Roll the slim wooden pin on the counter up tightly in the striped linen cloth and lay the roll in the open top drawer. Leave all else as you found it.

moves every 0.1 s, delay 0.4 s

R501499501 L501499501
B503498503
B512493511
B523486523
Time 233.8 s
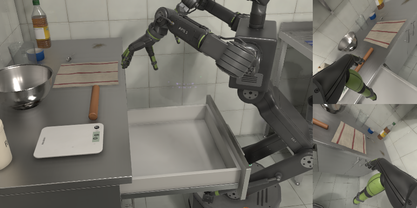C531 R511625617499600501404499529096t515488623i521606624m504606625r487607622l472604602e557592682 L485619528500600501596501471096t515512623i521394624m504394625r487393622l472396602e558587465

R498501504 L498499504 B534480533
B542475541
L497500503 B549471546
B552469550
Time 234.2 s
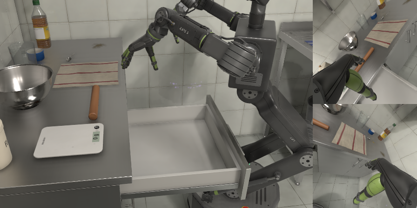C531 R509624616499600501404499527096t515488623i521606624m504606625r487607622l472604602e554592683 L484619527499600501596501473096t515512623i521394624m504394625r487393622l472396602e558587466

B553470551
B550472549
B545474544
B538477538
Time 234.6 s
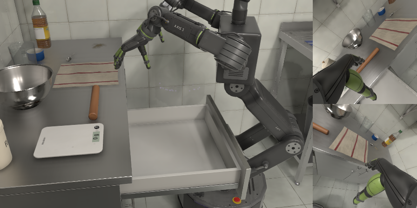C531 R488625620499600501401499514096t515488623i521606624m504606625r487607622l472604602e529592690 L476619528500600501599501486096t515512623i521394624m504394625r487393622l472396602e558586475

B529483529
B518489518
B508495508
B509497507
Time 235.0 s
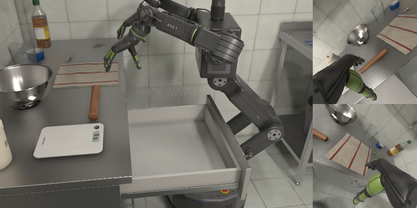C531 R466625619500600501400500499096t515488623i521606624m504606625r487607622l472604602e495592694 L467619527500600501600500500096t515512623i521394624m504394625r487393622l472396602e557587486

B519494515
B527490523
B525491522
B515495512
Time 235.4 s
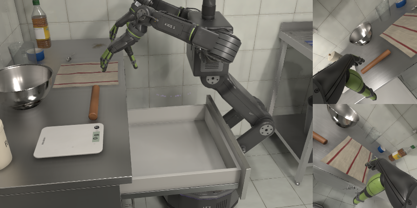C531 R460624618499600501400499494096t515488623i521606624m504606625r487607622l472604602e480592694 L465618525499600501600501505096t515512623i521394624m504394625r487393622l472396602e555588491

hold
hold
hold
hold
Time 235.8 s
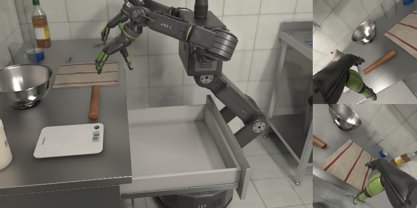C531 R448625615500600500401500489096t515488623i521606624m504606625r487607622l472604602e467592693 L459619523500600500599500511096t515512623i521394624m504394625r487393622l472396602e553587493

hold
hold
hold
hold
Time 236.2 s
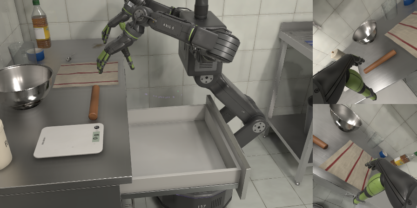C531 R451624614499600501401499488096t515488623i521606624m504606625r487607622l472604602e466592692 L462618522499600501599501511096t515512623i521394624m504394625r487393622l472396602e553587493

hold
R498502510t500503501i500497501m500496500r500497500l500498501 L496502503t500497501i500503501m500504500r500504500l500502501
R493506520t500512501i500488501m500488500r500488500l500491505 L488506506500501500500t500489501i500512501m500512500r500512500l500509505
R489511531m500488500r500488500l500492504 L480510509t500488501m500512500r500512500l500508504
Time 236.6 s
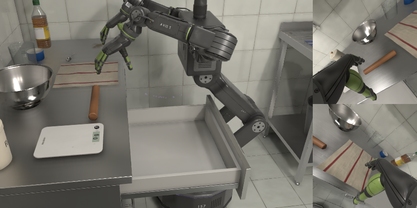C531 R449625614500600501401500488096t515488623i521606624m504606625r487607622l472604602e466592692 L460619522500600500599500511096t515512623i521394624m504394625r487393622l472396602e553587493

R486513539t500512500i500489500m500488500r500489500l501493503 L475513510499502500500t500488500i500511500m500512500r500512500l501507503
R485515543t500511500i500489500m500488500r500488500l501489503 L472516511499502500500t500497500i500501500m500501500r500506500l501505502
R485515545t500513500i500488500m500488500r500488500l500487502 L470517512500502500500t500483501i500509501m500506500r500506500l500504502
R485515545t500513500i500489500m500488500r500488500l499489500 L470520511500502501500t500494500i500502500m500501500r500503500
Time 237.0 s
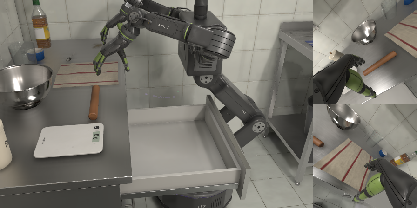C531 R447627620499600501401499488087t515496625i521597626m504598625r488599622l472599605e466594696 L457621523500600501599500510087t515505625i521403626m504402625r487401622l472401605e551585494

R485515544t500511500i500489500m500488500r500488500 L473522510500502501500t501481499i500509500m500506500
R486514542t500510500i500488500m500488500r500488500l500492499 L481524507t500505499i500500499m500502500
R488513538t500509500i500494500m500495500r500495500l500495500 L490524504500501501500m500502500
R491510529t500503500i500494500m500495500r500495500l500494500 L497519502
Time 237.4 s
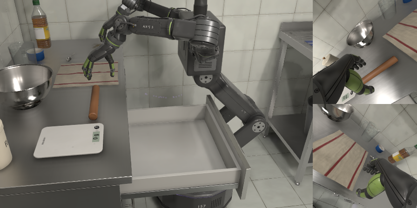C531 R439635641500600500401500488054t515512624i521581626m504582625r488582622l473580610e474603718 L441630529500600500600500507062t515489625i521413626m504410625r488412622l473410609e536578500

R494506519t500503500m500497500r500497500 L501513501
R498502510500500500500t500502499i500497499m500498499 L501506500t500501500
Rt501511498i500494499m500497499l500499500
Rt500503500i500498500m500499500 L501499500
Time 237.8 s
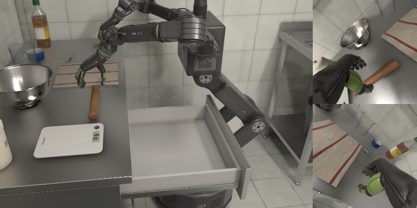C531 R433640656500600500401500488034t515522625i521571626m504572625r488572622l473574609e481609729 L435640531500600500600500505064t515492624i521413625m504412625r488412622l473410609e530578501

Rt500506499i500496499m500498500
Rt499496501i500503501m500501501
Ri500503500
Rt500496501
